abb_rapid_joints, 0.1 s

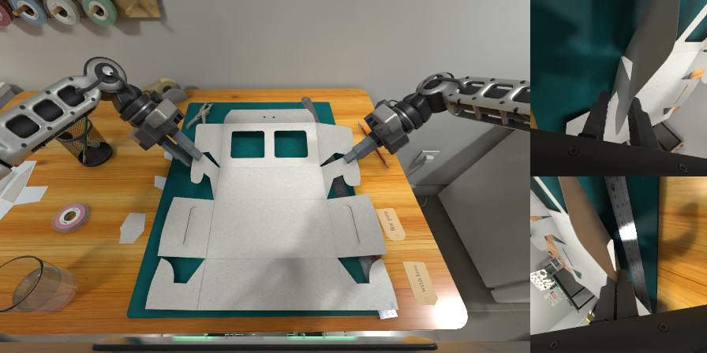R joints 79 47 -106 67 -35 75 -8, 455 -201 807, -29 71 -64, 4 -66 -75, 1. L joints 53 44 -56 83 -76 86 24, 445 166 823, -23 -60 -77, -2 -79 62, 24. Torso joints 351. Base. Head 0 54. Camera 112 0 1214, 58 0 -81, 0 -100 0
T_ROB_R: MoveAbsJ [79.3,46.7,-105.7,67.4,-35.1,75.3,-7.9], vmax, fine, tool0;
T_ROB_R: g_MoveTo 0.6;
T_ROB_L: MoveAbsJ [53.2,44.5,-56.2,82.8,-76.4,86.2,23.9], vmax, fine, tool0;
T_ROB_L: g_MoveTo 24.1;
Set_torso [351.4];
Set_base [0.0,0.0,0.0];
Set_head [-0.1,54.5];

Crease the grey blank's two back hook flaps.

T_ROB_R: MoveAbsJ [79.2,46.8,-105.6,67.5,-35.1,75.1,-8.0], vmax, fine, tool0;
T_ROB_R: g_MoveTo 0.0;
T_ROB_L: MoveAbsJ [50.2,44.8,-54.0,78.0,-71.4,86.6,15.4], vmax, fine, tool0;
T_ROB_L: g_MoveTo 0.2;
Set_base [0.1,-0.1,0.0];
